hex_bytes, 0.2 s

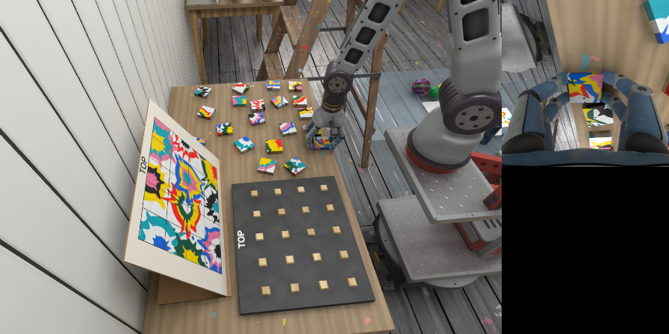R 229 730 689, -1 100 -1, -100 -1 -2, 46, tips 19 -31 148, 18 32 147, -18 31 147, -18 -32 148. Camera 746, -1 78 63, 100 1 0

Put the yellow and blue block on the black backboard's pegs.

80880A7628107E681DC088007E27EE80080A7ED80080D7EC8007FC7EC
